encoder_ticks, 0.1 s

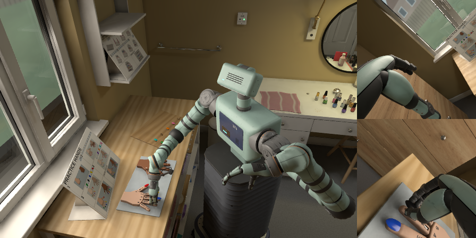R joints 41 20 -34 90 61 -78 19, 518 -23 824, 2 3 -100, 66 75 3, 11, tips 13 27 104, 17 50 105, 3 51 105. L joints -3 83 62 123 131 -90 37, 355 364 1250, 38 -18 -91, -82 38 -42, 81, tips 13 10 103, 18 -89 104, 3 -90 105. Torso joints 253. Base. Camera 783 802 1930, -37 -73 -58, -88 47 -3
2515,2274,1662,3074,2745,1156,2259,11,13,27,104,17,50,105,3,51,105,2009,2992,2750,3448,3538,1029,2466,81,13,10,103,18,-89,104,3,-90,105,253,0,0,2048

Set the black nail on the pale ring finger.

2511,2273,1658,3065,2743,1167,2243,0,13,31,103,17,47,105,3,49,104,2009,2992,2750,3448,3538,1029,2466,81,13,10,103,18,-89,104,3,-90,105,253,0,0,2048
